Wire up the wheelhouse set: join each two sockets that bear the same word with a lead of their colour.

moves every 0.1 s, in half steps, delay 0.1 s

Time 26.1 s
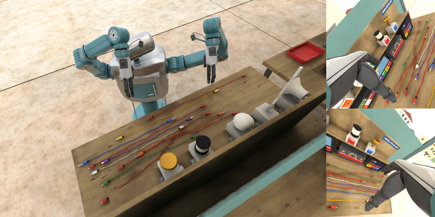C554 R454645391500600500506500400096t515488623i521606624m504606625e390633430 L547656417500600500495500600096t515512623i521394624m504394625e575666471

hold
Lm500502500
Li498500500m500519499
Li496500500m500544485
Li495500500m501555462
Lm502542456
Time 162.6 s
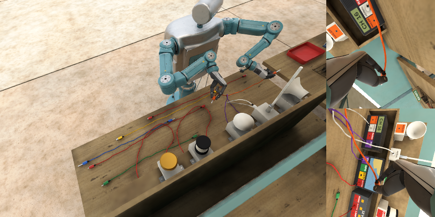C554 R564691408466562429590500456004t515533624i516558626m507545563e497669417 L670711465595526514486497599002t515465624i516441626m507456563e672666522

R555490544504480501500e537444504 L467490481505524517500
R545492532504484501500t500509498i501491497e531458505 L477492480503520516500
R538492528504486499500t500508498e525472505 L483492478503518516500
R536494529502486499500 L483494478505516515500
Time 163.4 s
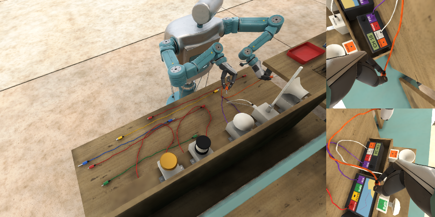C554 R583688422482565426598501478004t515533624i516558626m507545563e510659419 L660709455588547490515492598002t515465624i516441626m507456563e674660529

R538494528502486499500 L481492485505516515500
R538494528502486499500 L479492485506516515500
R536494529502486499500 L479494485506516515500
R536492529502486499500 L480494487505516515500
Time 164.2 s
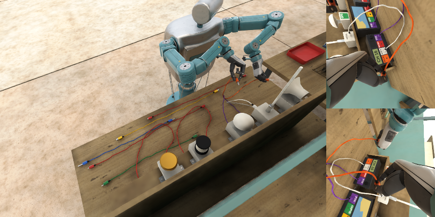C554 R599685434496568426600502497004t515533624i516558626m507545563e523658423 L650707449571566476540489591002t515465624i516441626m507456563e675657534

R537492525502486499500 L479494492506516513500e501486510
R536492523502486499500 L479496492506516513500
R536494523502486499500 L477498492506518513500
R538494522502484499500 L479500492506518513500
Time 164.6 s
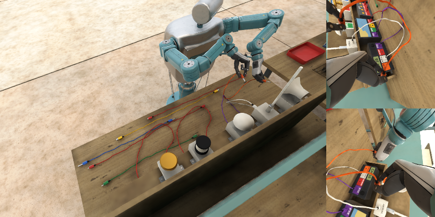C554 R607684440504569427600502507004t515533624i516558626m507545563e528657425 L645706447561574471552490585002t515465624i516441626m507456563e675655535

R546492514504480499500 L480512489509524516500
R553490503504476499500 L480526483510530518500
R553490482504474499500 L488544481509532516500
R550492466504472499500 L496556478506534515500
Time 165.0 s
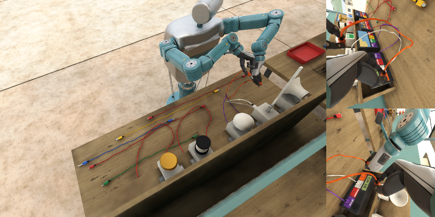C554 R619682440516570431597502524004t515533624i516558626m507545563e530658426 L641711444546582465569492572002t515465624i516441626m507456563e675657535

R549494454506472500500t502510497 L501564475501534510500
R547496448506474500500t502511497i502489496 L507566467493534506500
R546504443504478499500t502513496i502487495 L517564453488530502500e495522470
R544516437502480499500t502514496i502486495m500500499 L527560442485526498500e493524462
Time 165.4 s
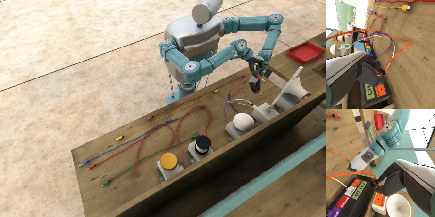C554 R629682430528573438591501541003t515533624i516558626m507545563e529662425 L642725436532583454584498554002t515465624i516441626m507456563e675663532

R542524431502484499500t503516495i503485494 L531550435482520495500
R538528432502490499500t503517494i503484494 L533542436481514493500
R528522448499494498500 L527528450484508494500
R518514468 L518516468488504495500
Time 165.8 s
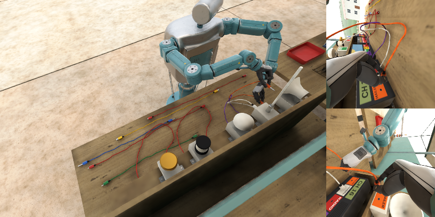C554 R638687417533574441587500549003t516533624i517558626m507545563e532666426 L648734423529575441590501545002t515465624i516441626m507456563e673671524

R508506483 L508506485
Rt501511497i501488496 L503502495
Rt501507498i500492497 L502500499
hold
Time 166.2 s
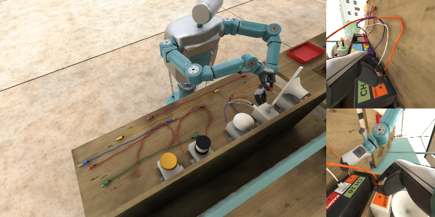C554 R639688415534573441587500549003t515533624i516558626m507545563e533667427 L649735420529573439590501544002t515465624i516441626m507456563e673673524

Ri501492498m500500501
hold
R503500495500502500500 L502500493502498499500
R507500488500504500500 L504498486502498501500
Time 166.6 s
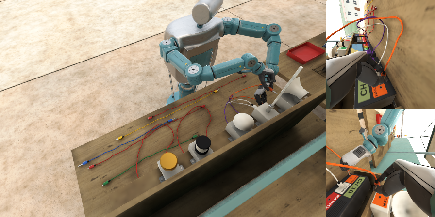C554 R639688414533573441587500549004t515533624i516558626m507545563e533667427 L649735420530574439590500544002t515465624i516441626m507456563e673673523

R511500480501506502500 L509498481502498501500
R512500478501506502500 L510500478502498501500
R510498478 L511500480
R509498481 L509500483
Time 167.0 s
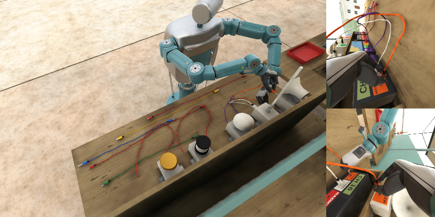C554 R641688410530574440589500546004t515533624i516558626m507545563e536666428 L651735416530575441589500545002t515465624i516441626m507456563e672675520

R506500486e506492505 L509498487
R503500491 L508498491
L503498495
hold
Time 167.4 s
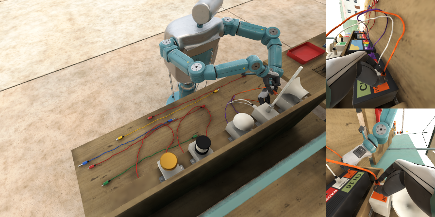C554 R642688408531574440589500546004t515533624i516558626m507545563e537665429 L653734414530575441589500545002t514465624i516441626m507456563e671676519

hold
hold
R503500491t502512497i502488496 L504502493502498499500t504474490i505527488m500499500
R506500486500498500500t503516495i503484494 L506502486502496499500t505467484i507534482
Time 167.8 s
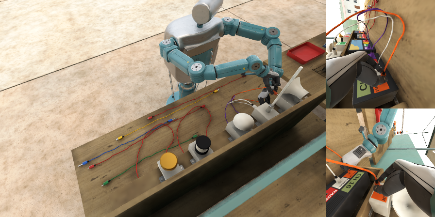C554 R642688407531574440589500546003t515533624i516558626m507545563e538665429 L653735413530575441589500546002t514465624i516441626m507456563e670676518

R508502483t502516495 L508500483t505466484i507535482
R506502479t501519493i503481492 L509500483
R507502481500498500500t502523491i504478490m500500499 L509502483498502501500
R507500481t502526490i505475488e506492507 L512500484
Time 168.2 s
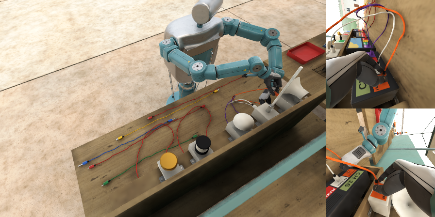C554 R643687405532574441588500547003t517533624i516557626m507545563e539665431 L654735411530576442589500546002t515465624i516442626m507455563e669678516

R508502477498496499500t502529488i506473486e506490505 L515500481499504498500
R507502473498496499500t501532486i506471485e506492505 L517500478499504498500
R505504469500494500500t500534484i506470484e508494506 L518500478500506500500
R504504472500494500500e508496506 L518500482498506501500
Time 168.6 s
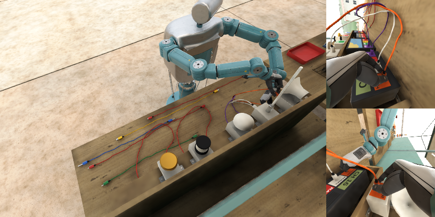C554 R645688403534574442586500551002t519533624i516556625m507545563e541663432 L655735408528576441591500542001t516464624i516441626m507455563e668680514

L515500487
R503504480
R503504482
hold
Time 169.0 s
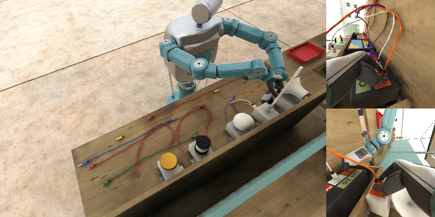C554 R645687403535574443585500553002t519534624i516557625m507545563e541663432 L655734408526576440591500541001t517464624i516441626m507455563e667681513

hold
R502504487498506501500t499517494i503483493 L509502489499494498500t501483494i503519493
R503502491498512501500t499500500i500499500e498486501 L504502493499492498500t500499500i500501500
R505502494500512500500t500499500i499501500e494482502 L503502495498492501500t500501500i500499500
R503504495500510500500t500499500i499501500 L501504498498494501500t500501500i499499500
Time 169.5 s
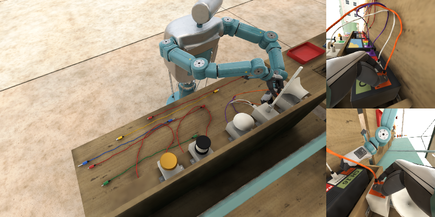C554 R645687402532574441587500548004t519532624i517558626m507545563e541661432 L655734408529575441590500543003t517465625i517440627m507455563e668680514

R501502498t500499499i500501499 L500502500t499502499i499499499
R499498502t500498500i500502500 L499498502t499502499i499498499
R496494507t498494500i499508499m500499504 L496492507t499508500i499492499m500502503
R491488517t497495500 L492482515500498500500t499507500i499493499m500501504e510472512
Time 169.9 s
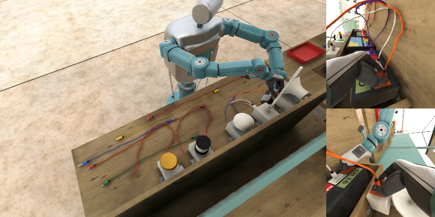C554 R645687402531574440589500546007t519530624i516560626m507545563e540660432 L655734408530575441589500545007t517468624i516437626m507455563e669679514

R482478532500502500500t497498500i499505500m500499508 L484468530t499504500i499497499m500501508e516454525
R476474547500504500500 L476456547500498500500
R469484564500504500500t499501500 L466448562500496500500i500502500m500500502
R463498573500506500500t499501500i500499500m499500502 L461448572500492500500m499500502
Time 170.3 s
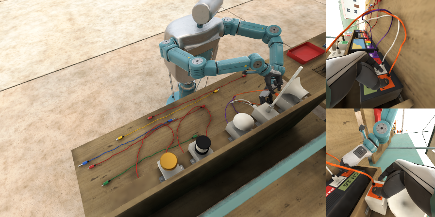C554 R641683410530573439590500544013t516527624i515567626m507543571e534656429 L651727416531575441588500547014t516473624i515432625m507457571e672667522

R459506579500508500500t499500500m499500502 L458448577500490500500m499500502
R458510583500508500500m500500502 L455448580502490499500
R458514583501508502500m500500502 L456446582502490499500m500500502
R457514582501510502500 L457446580500490500500m500500502
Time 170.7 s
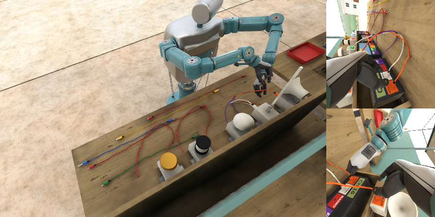C554 R632684427527573437592500539013t515527624i515567626m506543573e529653426 L642716433536575444585499552013t516473624i515433625m506457572e675659535

R456512576498510501500 L460450577500490500500
R450512565498508501500m500501501 L467456572500490500500
R439510539501508502500e475484493 L484466559502490499500
R429506513501508502500 L501478546502490499500
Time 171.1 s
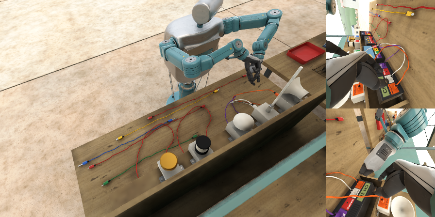C554 R621687442522572435594501533013t515527624i515567626m506543574e526651425 L635705449540574446581499559013t516473624i515433625m506457574e677659547

R416504485501508502500 L515490531499492498500
R409502469501508502500 L528498523499492498500
R406502457501510502500 L535500519502492499500
R405500453500508500500 L534502517502490499500
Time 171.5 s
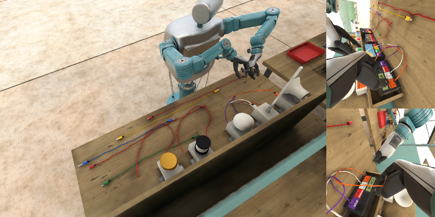C554 R603688438518572433596501528013t515527624i515567626m506544574e510651420 L639703455544574449577498564013t516473624i515433625m506457574e677660555

R404500451498508501500e397506489 L536502516499490498500
R406500451499508502500e397506497 L535502519499492498500
R409500446499508502500e393510505 L535502521499492498500
R412500443501510502500e393514511 L535502519499490498500
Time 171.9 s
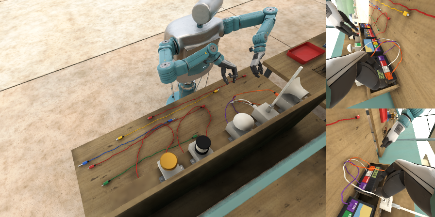C554 R583688427514572432598502522013t515527624i515567626m506544574e487653419 L647704459548573451573498568013t516473624i515433625m506457574e676663562

R411502439501510502500e394514521 L535502519500490500500
R413500438498508501500 L535502519500492500500
R410500443498508501500 L533502521499492498500
R409500446500508500500 L533502521501490498500
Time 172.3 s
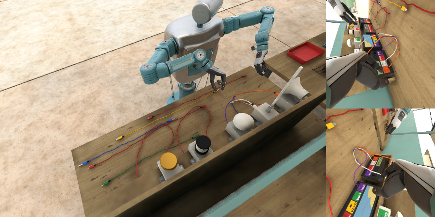C554 R564688414510571430599502516013t515527624i515567626m506544574e464658425 L654704464551573454568498573013t516473624i515433625m506457574e675665569

R405500449500508500500 L533502521501490498500
R405500453498508501500 L534502523499490498500
R401500463499510502500 L533502526500492500500
R399500469501510502500 L532502524500492500500
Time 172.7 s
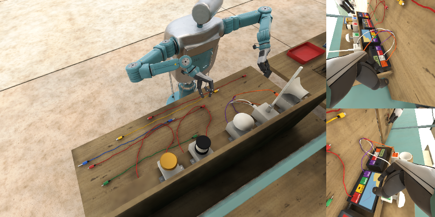C554 R544688404506571430599502510013t515527624i515567626m506544574e444663437 L661705469555572458563497578013t516473624i515433625m506457574e673668576

R396500474500508500500 L532502522499490498500
R403500477498508501500 L531502520499492498500
R426500484 L524500516500494500500
R455500488501504502500 L515500510500496500500
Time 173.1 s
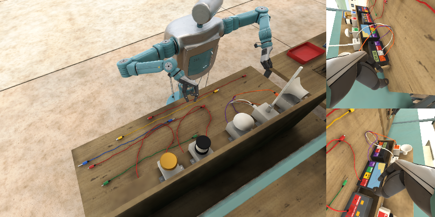C554 R523688398502570429600502504013t515527624i515567626m506544574e431667453 L668705474558572461559497581013t516473624i515433625m506457574e670670581

R479500494 L507502504
R493500498
hold
hold
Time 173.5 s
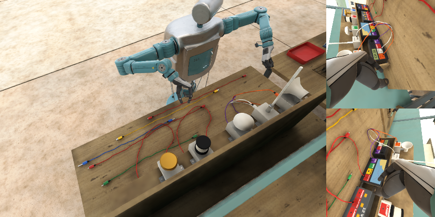C554 R518688397500571429600503503013t515527624i515567626m506544574e430668455 L669705475558572462558497582013t516473624i515433625m506457574e670670582

B500498500
B499492500
B498484500
B497475499
L498498499 B496467499
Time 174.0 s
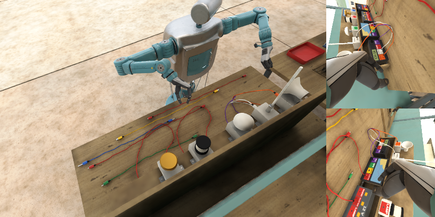C554 R514688396500571429600503503013t515527624i515567626m506544574e424668452 L665705473558572462558497582013t516473624i515433625m506457574e664670579

B495460499
B495454499
B494448499
B493442499
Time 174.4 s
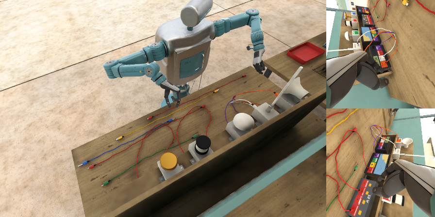C554 R496687389500571429600503503013t515527624i515567626m506544574e405668445 L648705466558572461558497581013t516473624i515433625m506457574e646670572

B493438499
B493435499
B492433498
B492431498
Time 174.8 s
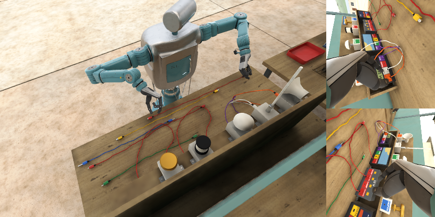C554 R470688379500571429600503503013t515527624i515567626m506544574e378668435 L621705455558572461558497581013t516473624i515433625m506457574e619670561

B492431498
B492431499
B492433499
B493436499
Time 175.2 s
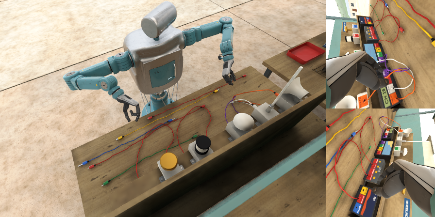C554 R440688368499571429600503502013t515527624i515567626m506544574e349668425 L592705443558572461559497581013t516473624i515433625m506457574e591670549

B493440498
R502500499 B493445498
B494450499
B495456500
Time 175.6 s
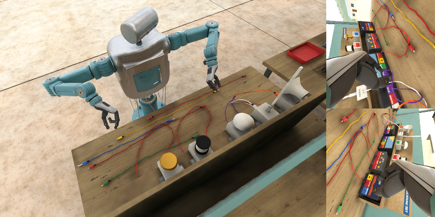C554 R415688359499571429600503502013t515527624i515567626m506544574e326668417 L567705433558572461559497581013t516473624i515433625m506457574e568670540

B496463499
B497471499
B498478499
B498486500
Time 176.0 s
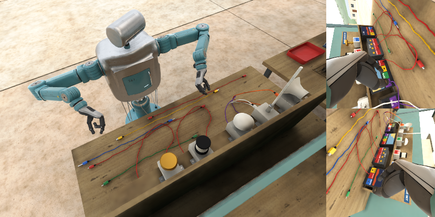C554 R401688354499571429600503502013t515527624i515567626m506544574e313668412 L553705428558572461559497581013t516473624i515433625m506457574e555670534

hold
hold
hold
hold
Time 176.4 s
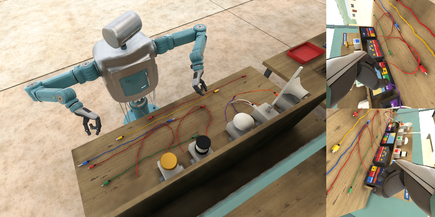C554 R399688353499571429600503502013t515527624i515567626m506544574e311668412 L551705427558572461559497581013t516473624i515433625m506457574e554670534

hold
hold
hold
hold
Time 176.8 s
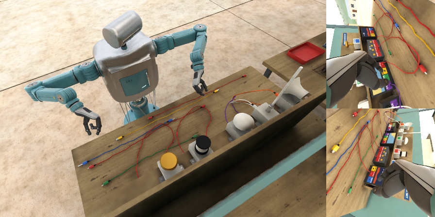C554 R399688353499571429600503502013t515527624i515567626m506544574e311668412 L551705427558572461559497581013t516473624i515433625m506457574e554670534

hold
R501506496500504500500 L496502493500496500500
R501512489498510501500 L492506481499488498500
R502522479498518501500 L485512465501478498500
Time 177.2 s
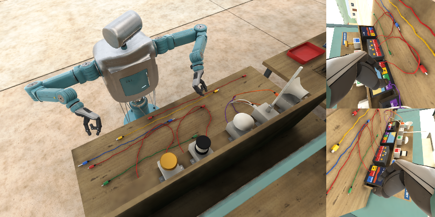C554 R399689352496570429600503498013t515527624i515567626m506544574e312668411 L550705425559571463556497583013t516473624i515433625m506457574e555669531

R502532472498526501500 L480514454501472496500
R503536468496530501500 L476514447498468494500
R503536468496532501500 L472514448496464495500
R501538468496532501500 L467514453497464497500
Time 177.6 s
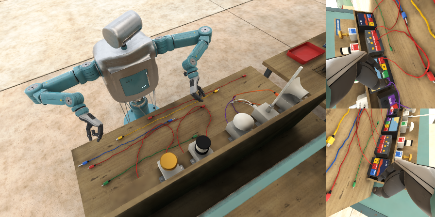C554 R399696345481569430597504477013t515527624i515567626m506544574e316668404 L546709416569569478535495593013t515473624i515433625m506457574e560664510

R499538469494532502500 L465516460497464497500e493482373
R500538471494530502500 L463516465497464497500
R500538471496530501500 L461516466498464494500
R501540468496532501500 L460518464498464494500
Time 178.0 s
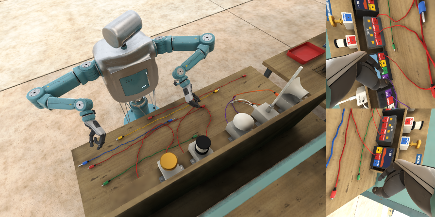C554 R398704339465566434590504456013t515527624i515567626m506544574e322669396 L539712408574567495509496599013t515473624i515433625m506457574e557662483

R500540466496532499500 L461518461499464496500
R500542465496532501500 L463518459499464496500
R499542463494530502500 L466518456498464494500e441512401
R505542459496528501500 L471522450498466494500
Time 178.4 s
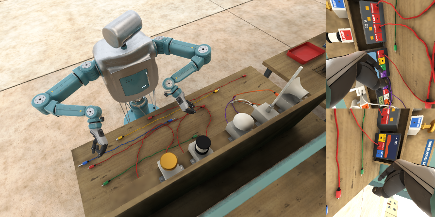C554 R397713332450564442577502436013t515527624i515567626m506544574e332672388 L531716400575564515482497598013t515473624i515433625m506457574e547664460

R508542456496526501500e552512464 L476524447499470496500
R513544452496524501500 L489530441499476498500
R518544447496520501500 L500538437499480498500
R522546441498514501500 L509542433497484497500
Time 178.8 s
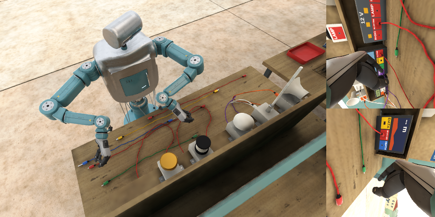C554 R399722322439562450564501423013t515527624i515567626m506544574e344676381 L528722388572563530463498593013t516473624i515433625m506457574e534670446

R524546439498512501500 L514544429499486496500e444528460
R524546441498512501500 L518544428499488498500e441528461
R523542443498510501500 L517542432498490499500e440532468
R518532457499506498500 L514534448498494499500
